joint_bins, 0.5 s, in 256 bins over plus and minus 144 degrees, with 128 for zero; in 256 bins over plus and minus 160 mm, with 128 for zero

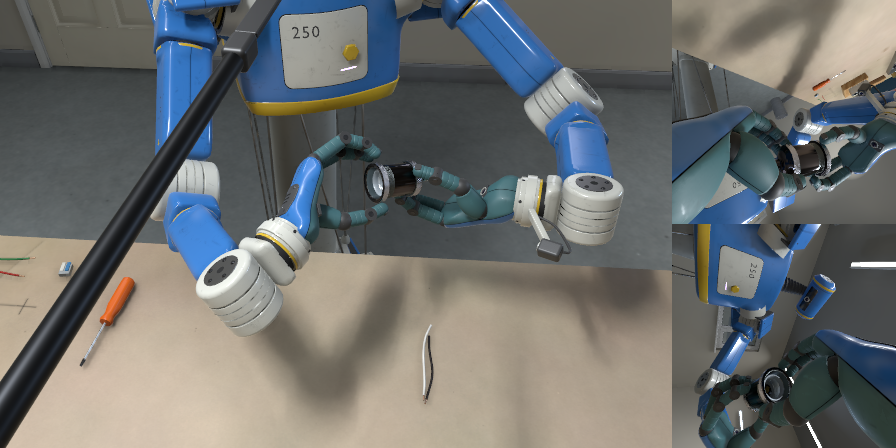R joints 50 19 -5 66 135 -108 -113, 533 -45 267, -15 97 -21, -80 1 61, 54, tips 15 12 124, 21 81 126, 4 81 125. L joints 52 35 -34 74 141 -93 119, 528 10 252, -33 -80 50, 48 31 82, 38, tips 16 -19 124, 21 -72 125, 4 -73 125. Torso joints 646. Base. Camera 1058 -234 742, -69 19 -70, 27 96 0

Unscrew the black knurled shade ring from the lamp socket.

111 135 124 151 129 167 175 156 128 129 128 128 127 128 128 128 128 129 134 129 138 116 136 119 62 128 128 128 128 128 128 128 128 128 128 128 128 128
